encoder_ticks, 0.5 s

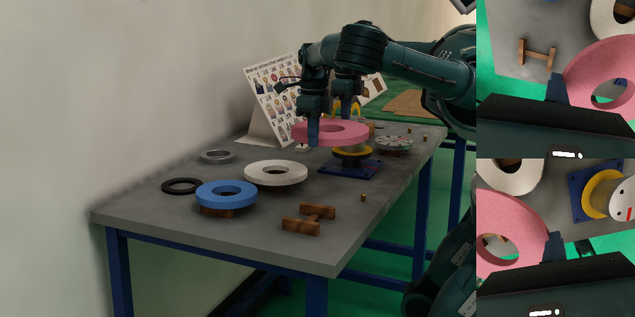R joints 89 29 -79 116 -86 101 101, 363 -68 189, 0 -1 -100, -23 -97 1, 0. L joints 116 38 -112 111 -72 79 56, 415 143 188, 0 2 -100, -20 -98 -2, 0. Torso joints 420. Base. Camera 173 1563 620, 28 -91 -31, -96 -28 -3
3063,2374,1148,3373,1067,3192,3201,0,3373,2477,770,3309,1225,2948,2685,0,420,0,0,2048

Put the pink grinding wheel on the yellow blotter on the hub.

3049,2605,1197,3490,1101,3183,3083,0,3353,2266,834,3233,1271,2908,2810,0,420,0,0,2048
